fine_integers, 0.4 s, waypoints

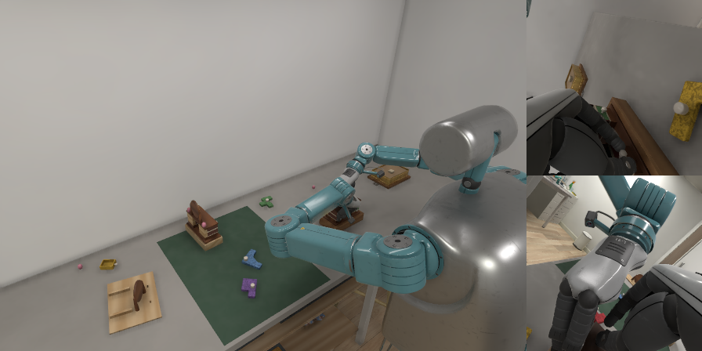R 508 -59 111, -7 37 -93, -16 91 37, 1, tips 15 35 125, 16 58 125, 6 44 74. L 488 -65 64, 38 0 -92, -1 100 0, 4, tips 17 -31 124, 17 -56 124, 6 -44 69. Base. Camera -165 763 844, 70 -50 -51, -58 -82 1
50758,-5856,11058,2620,-30401,-5851,81,1479,3507,12450,1584,5809,12503,609,4366,7414,48766,-6503,6416,-79,27467,40,405,1745,-3100,12422,1679,-5636,12447,617,-4374,6855,0,0,0

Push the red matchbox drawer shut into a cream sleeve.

50842,-5969,10992,2623,-30392,-5816,929,1425,2712,12615,1589,5902,12589,606,4328,7487,47288,-6403,6338,-113,27405,46,544,1740,-2946,12402,1655,-5766,12429,618,-4374,6783,3,-2,0
